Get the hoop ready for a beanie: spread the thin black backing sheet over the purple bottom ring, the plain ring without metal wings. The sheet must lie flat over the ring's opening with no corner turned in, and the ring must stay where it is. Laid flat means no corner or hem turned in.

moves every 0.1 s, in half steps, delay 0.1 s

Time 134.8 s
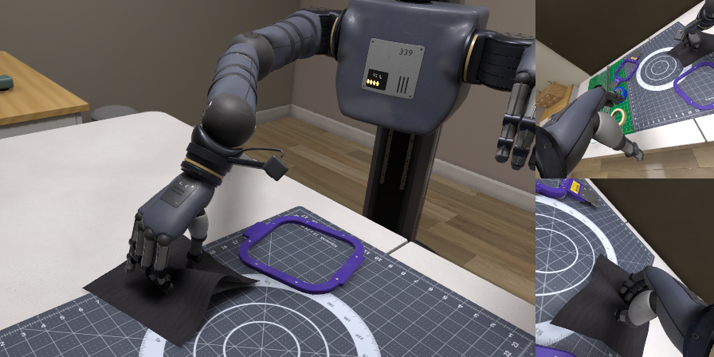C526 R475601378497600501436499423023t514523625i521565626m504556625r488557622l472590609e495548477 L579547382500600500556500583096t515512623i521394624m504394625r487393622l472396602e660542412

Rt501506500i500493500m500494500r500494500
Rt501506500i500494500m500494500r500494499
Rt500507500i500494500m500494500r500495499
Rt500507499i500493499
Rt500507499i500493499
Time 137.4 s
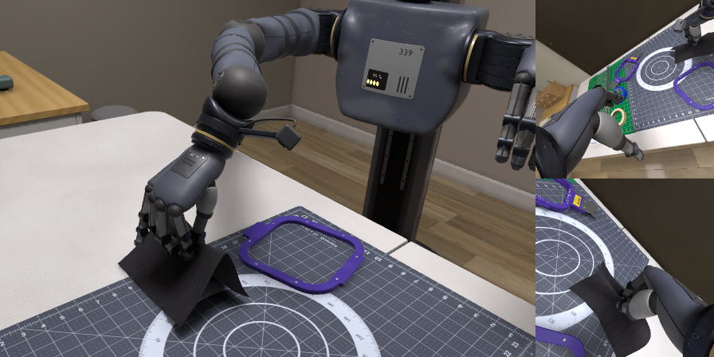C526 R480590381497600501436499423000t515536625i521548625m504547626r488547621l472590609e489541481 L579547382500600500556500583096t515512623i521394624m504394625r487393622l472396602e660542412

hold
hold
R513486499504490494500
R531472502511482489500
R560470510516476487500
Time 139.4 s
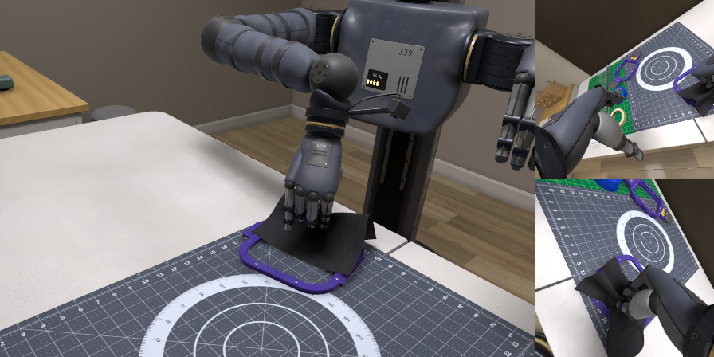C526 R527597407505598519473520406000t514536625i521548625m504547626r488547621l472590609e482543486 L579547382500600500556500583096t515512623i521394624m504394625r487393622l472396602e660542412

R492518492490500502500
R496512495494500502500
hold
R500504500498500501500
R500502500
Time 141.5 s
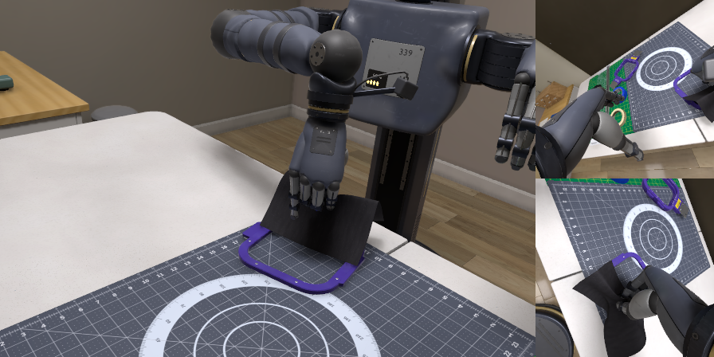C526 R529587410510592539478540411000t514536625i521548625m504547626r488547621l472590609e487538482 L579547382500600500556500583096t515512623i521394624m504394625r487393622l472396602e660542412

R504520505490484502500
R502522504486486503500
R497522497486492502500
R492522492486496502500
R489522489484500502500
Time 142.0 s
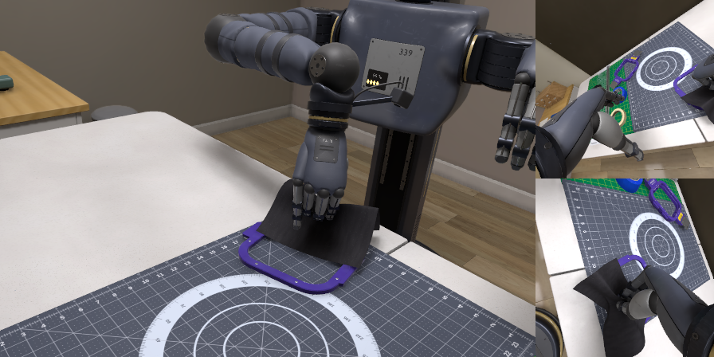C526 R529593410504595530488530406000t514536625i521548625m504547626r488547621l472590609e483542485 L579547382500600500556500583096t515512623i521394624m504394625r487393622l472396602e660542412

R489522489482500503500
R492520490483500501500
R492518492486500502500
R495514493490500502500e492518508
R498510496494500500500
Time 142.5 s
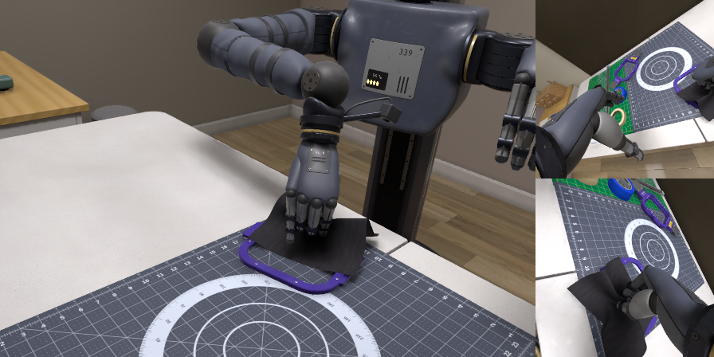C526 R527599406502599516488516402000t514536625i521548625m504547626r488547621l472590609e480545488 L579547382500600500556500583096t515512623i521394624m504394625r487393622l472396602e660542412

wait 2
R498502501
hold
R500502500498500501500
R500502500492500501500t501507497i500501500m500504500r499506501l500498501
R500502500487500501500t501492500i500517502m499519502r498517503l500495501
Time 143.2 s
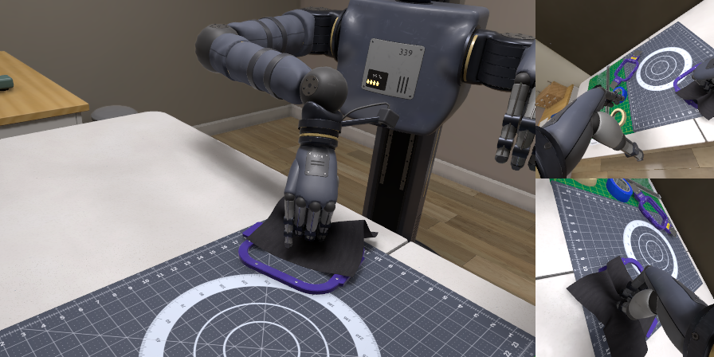C526 R526599406502599513488513402000t514536625i521548625m504547625r488547621l472590609e479546489 L579547382500600500556500583096t515512623i521394624m504394625r487393622l472396602e660542412

R499502498484500502500t501481500i500527501m500527500r498526501l501489501
R498502496484500502500t501478500m500522500r499522501l500494500
R498500494484500502500t500486500i500517499m501513499r501511499l500497499
R500498494483500501500i500507499m500507499r501505499l500501499
R500496494481500501500r501504499l501499499
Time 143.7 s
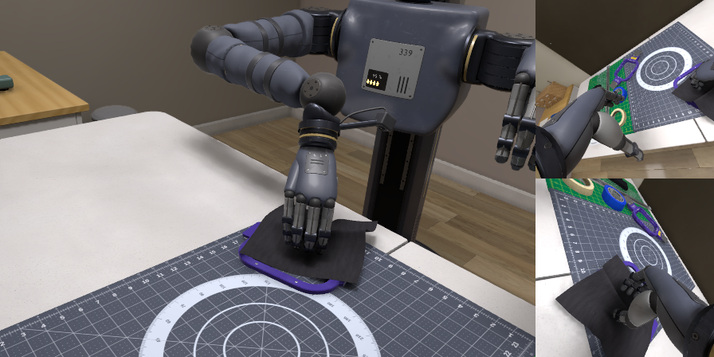C526 R526600404500600499487499401043t515517624i521576626m504574626r487573623l472581609e476548491 L579547382500600500556500583096t515512623i521394624m504394625r487393622l472396602e660542412

R497496493482500503500
R497496493484500502500
R498498494486500502500
R497498493490500502500
R496498491
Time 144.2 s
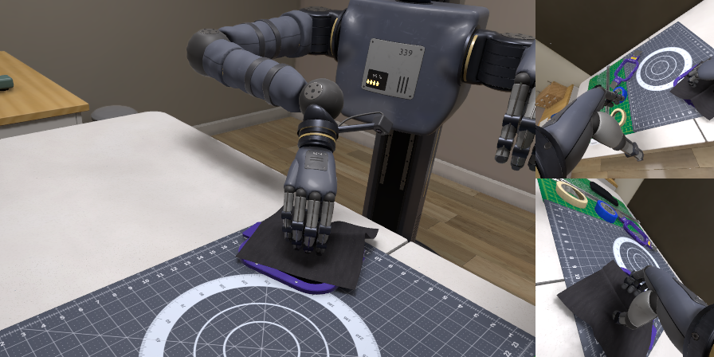C526 R525599402498599484488484402046t515516625i521577625m504578625r487577622l473580609e474550493 L579547382500600500556500583096t515512623i521394624m504394625r487393622l472396602e660542412

R496498491
R496496491
R497488493
R498480494
R499470498
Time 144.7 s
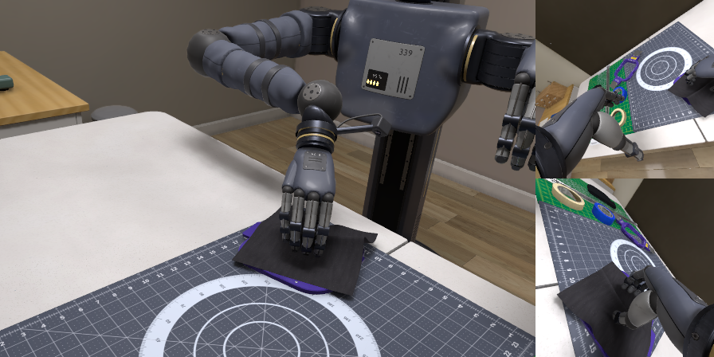C526 R524597400497598483488483402046t515516625i521577625m504578625r487577622l473580609e475549493 L579547382500600500556500583096t515512623i521394624m504394625r487393622l472396602e660542412

R500462500
R500460500
R500466500
R500480500
hold
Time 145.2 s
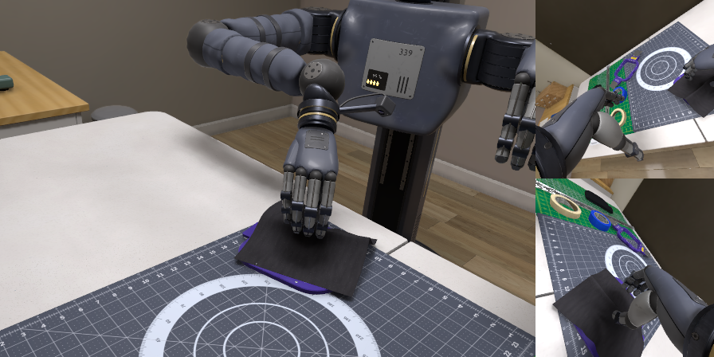C526 R524588399498598483488483402046t515516625i521577625m504578625r487577622l473580609e474544493 L579547382500600500556500583096t515512623i521394624m504394625r487393622l472396602e660542412

hold
hold
Rt504502500i500504500
Rt530517498i501519499m500510502r500505500
Rt550539486i503541491m500533502r499524500l497509499
Rt549559468i505557476m500562488r497543493l492523493
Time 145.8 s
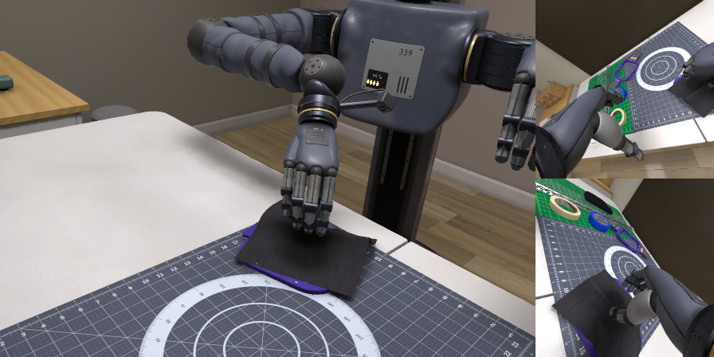C526 R524588399497599483488483402048t544530623i522597624m504589628r487585623l472582609e474544493 L579547382500600500556500583096t515512623i521394624m504394625r487393622l472396602e660542412

Rt520567456i504546474m501562476r496555480l490533485
Rt490555460i502523483r497542477l491530482
Rt485530478i501506494l495517487
Rt492510492m500506494r499510491l498508492
Rt495503499l499503496
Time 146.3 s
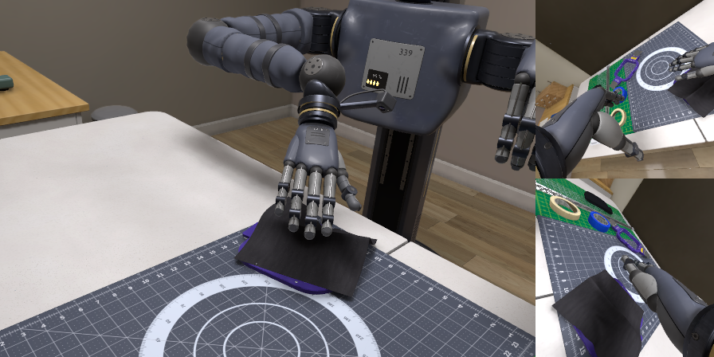C526 R524588399497599483488483402029t560602575i526640601m505652604r483643599l461619590e475544493 L579547382500600500556500583096t515512623i521394624m504394625r487393622l472396602e660542412

R504508505496504500500t496502500i500501498l499504495
R509522511492510501500i500501498
R517540521486518503500
R525552529481526506500t501500500i500500499
R531562533479528507500i501504495
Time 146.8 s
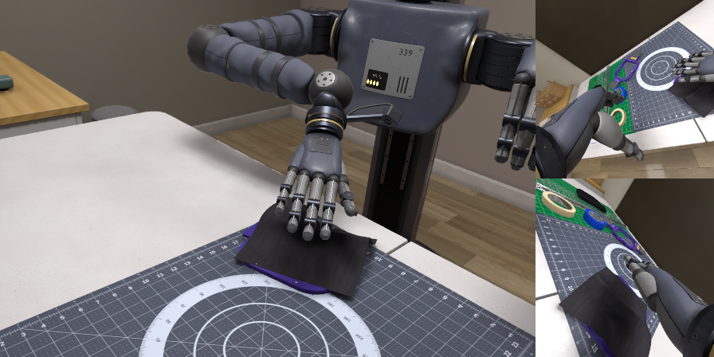C526 R527596403493596474476473407027t556604575i526639603m504654602r482645598l460622585e475550492 L579547382500600500556500583096t515512623i521394624m504394625r487393622l472396602e660542412

R533564532479526507500
R529558529483522505500
R525550524488516503500t499501500i500504495e528518480
R516544517493510503500e523486477
R506544508e519474479
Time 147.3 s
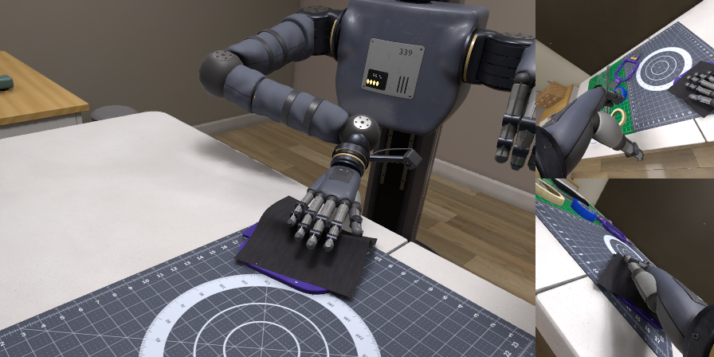C526 R534609409484592463462460417029t557603574i527640601m504653602r482645598l460623585e481559488 L579547382500600500556500583096t515512623i521394624m504394625r487393622l472396602e660542412

R501542502500502500500t496501500e514482486
R500532500t495502500e512488488
R497522499502504499500t495502500e510494492
R495510493500510500500t500501500
R492504490500516500500t503498500
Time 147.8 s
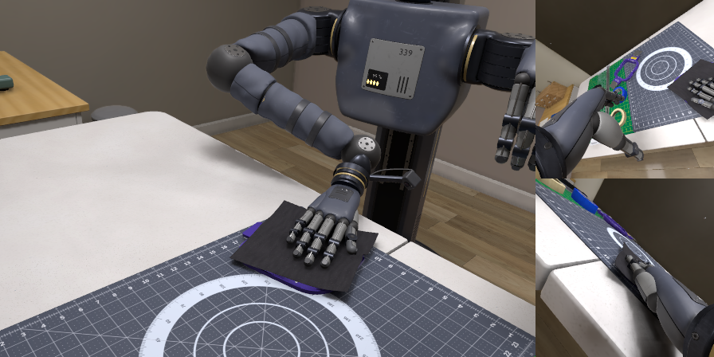C526 R534617409482591463458459419027t553605574i526641600m504653602r482645598l460623585e486555484 L579547382500600500556500583096t515512623i521394624m504394625r487393622l472396602e660542412

R492504490502518499500t501499501i500500499
R495504493503514501500t500500501i500501498
R498506496t499500501i500501497
R497508499t501499501i500501496
R498510501502500499500i501502496
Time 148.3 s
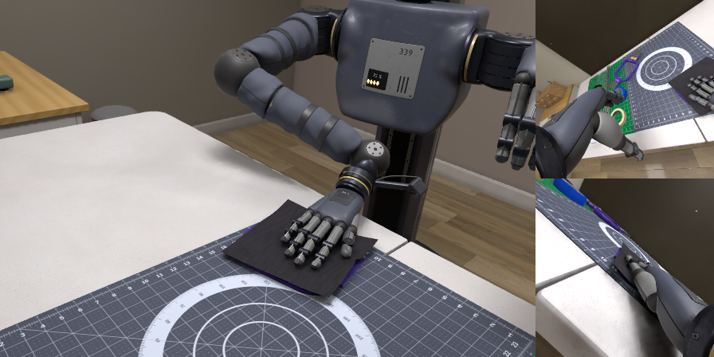C526 R532617408478591465451458424029t555604574i526642599m504654602r482645598l460623585e489557482 L579547382500600500556500583096t515512623i521394624m504394625r487393622l472396602e660542412

Rt501499500i501503494
Ri500502498
Ri500500501
Rt500499500
Rt503499500
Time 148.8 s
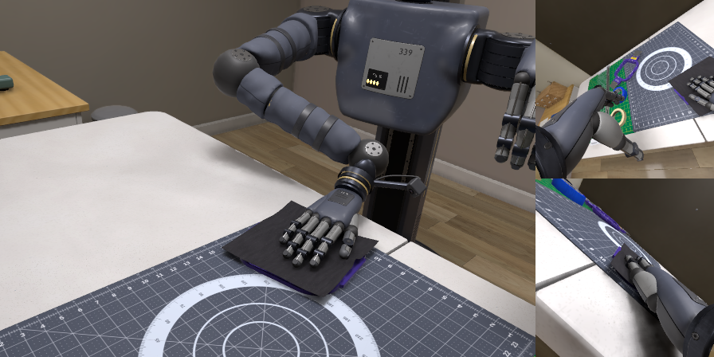C526 R532618408479591465450459424030t554604574i527644596m504654602r482645598l460623585e489557482 L579547382500600500556500583096t515512623i521394624m504394625r487393622l472396602e660542412

Rt504498500
R501506502t505498501
R501496502
R499480503t499500501
R492454506t498501500
R484434513t497502500
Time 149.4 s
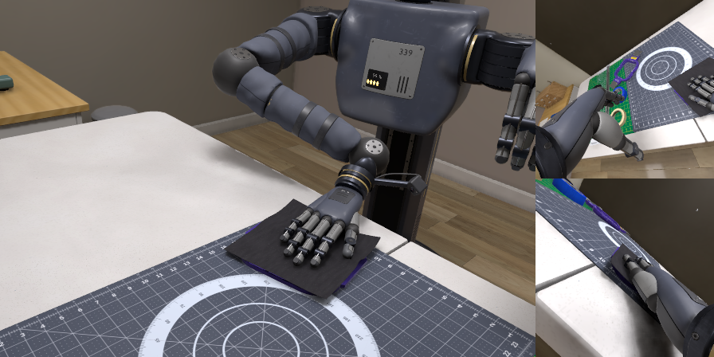C526 R532615408479591466450459423031t558602575i527643597m504654602r482645598l460623585e487554483 L579547381500600500556500583096t515512623i521394624m504394625r487393622l472396602e660542412

R469422526
R457420537
R446428546
R440438553t497501500
R433448558t496501500
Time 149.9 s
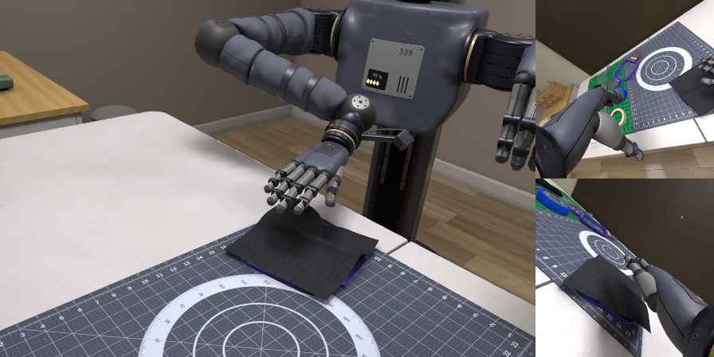C526 R521595417478591465451459423030t556604575i527643597m504654602r482645598l460623585e474541493 L579547382500600500556500583096t515512623i521394624m504394625r487393622l472396602e660542412

R431454559t498501500
R431464559t502499500e443480582
R437470556
R446478548
R461486536
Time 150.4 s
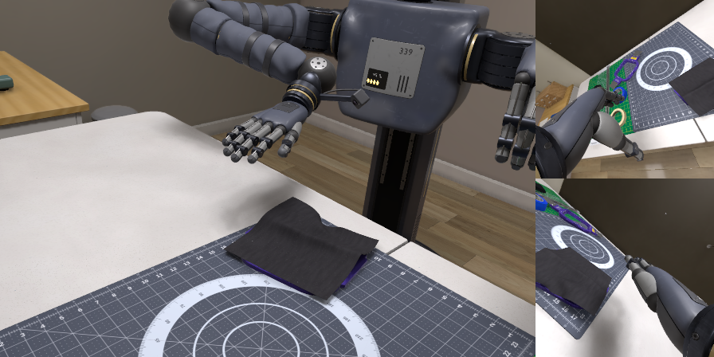C526 R504585433478591465451459423030t555604575i527643597m504654602r482645598l460623585e460535514 L579547382500600500556500583096t515512623i521394624m504394625r487393622l472396602e660542412

R479494517
R493498505
R500500500
hold
hold
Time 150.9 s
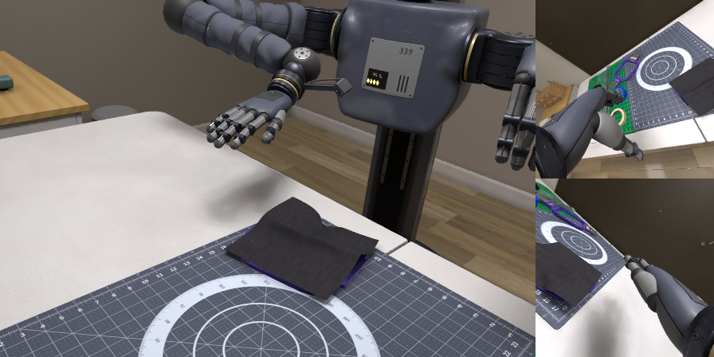C526 R500584436478591465451459423030t556604575i527643597m504654602r482645598l460623585e458534518 L579547382500600500556500583096t515512623i521394624m504394625r487393622l472396602e660542412

hold
hold
hold
hold
hold
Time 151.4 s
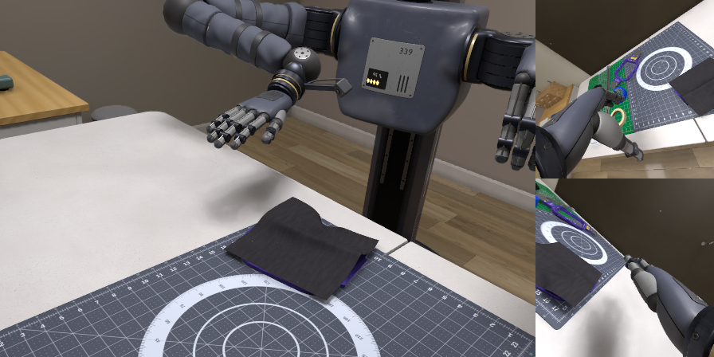C526 R500584436478591465451459423030t556604575i527643597m504654602r482645598l460623585e458534518 L579547382500600500556500583096t515512623i521394624m504394625r487393622l472396602e660542412

done
